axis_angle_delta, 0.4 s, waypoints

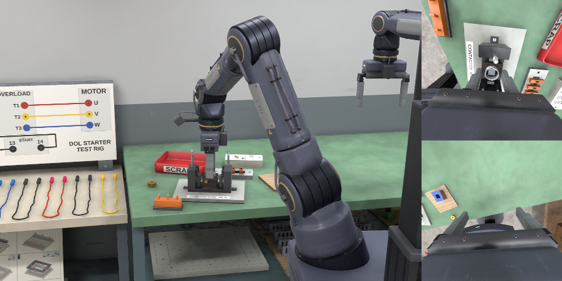R 450 -76 238, 0 0 -100, 0 -100 0, 110. L 363 413 66, 0 0 -100, 100 -10 0, 46. Base. Camera -1059 454 577, 96 -3 -29, -3 -100 0

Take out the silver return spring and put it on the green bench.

right position: 0.0 0.0 0.0; rotation: 0.60 -0.80 -0.03 0.1
left position: 0.0 0.0 0.0; gripper: 2.8
